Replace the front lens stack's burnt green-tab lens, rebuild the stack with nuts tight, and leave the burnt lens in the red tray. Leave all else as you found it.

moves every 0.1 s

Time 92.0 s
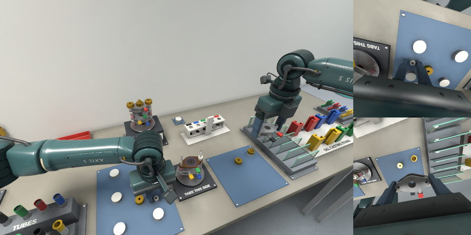C537 R574586352500600500593500536083e617530289 L488620315500600500407500464026e414563302 E500537

L500472500e499484505
L500463500e499479506
L500454500
L501450500
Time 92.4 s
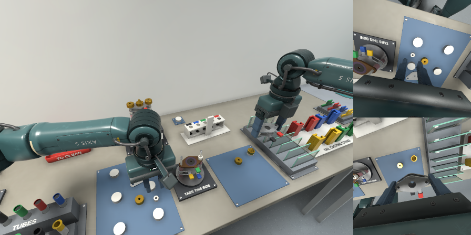C537 R574586352500600500593500536083e617530289 L488605315500600500407500464026e414554304 E500537

L504452502
L517462511
L530475520
L539488526
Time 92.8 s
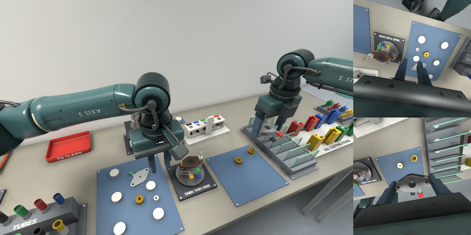C537 R574586352500600500593500536083e617530289 L495589320500600500407500464026e422546309 E500537

L542496529
L542500530
L542501529
L540505528
